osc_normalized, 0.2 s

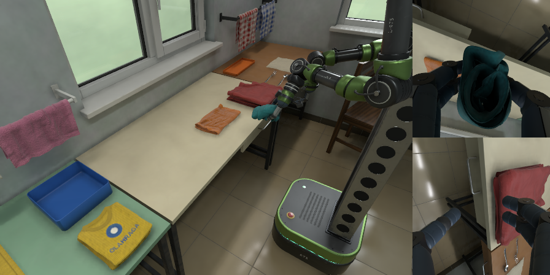R 353 -129 285, 58 0 -81, 81 -1 58, 55, tips 0 -37 145, 12 35 146, -12 35 146. L 355 186 340, 42 -1 -91, -25 96 -12, 23, tips 0 21 146, 12 -20 147, -12 -20 147. Base. Camera 42 1145 979, 46 -64 -62, -82 -57 -3

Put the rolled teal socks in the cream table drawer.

[0.003, 0.005, 0.000, 0.000, 0.000, 0.000, 0.12, 0.000, 0.000, 0.000, 0.000, 0.000, 0.000, 0.000, 0.000, 0.000, 0.003, 0.006, -0.002, 0.000, 0.000, 0.000, 0.64, 0.000, -0.003, -0.006, 0.000, 0.000, 0.000, 0.000, 0.000, 0.000, 0.011, 0.003, 0.000]
